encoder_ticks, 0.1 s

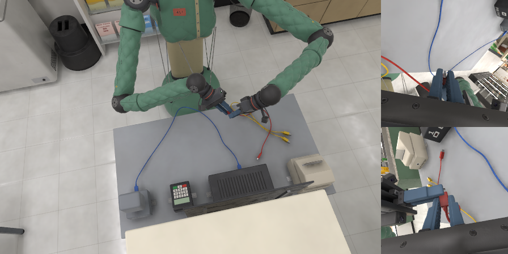R joints 48 24 -47 122 -133 77 87, 718 80 1015, 47 62 -63, -7 -69 -72, 16. L joints 70 48 -66 108 -73 68 68, 743 96 1010, -6 -68 -73, 29 -71 64, 9. Torso joints 643. Base. Camera 1260 -152 2096, -42 4 -91, 19 98 -5
2598,2326,1513,3431,534,2923,3033,16,2842,2593,1294,3272,1220,2824,2827,9,643,0,0,2048

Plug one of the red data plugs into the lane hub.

2598,2326,1513,3432,533,2924,3033,0,2842,2594,1294,3271,1220,2824,2826,25,643,0,0,2048
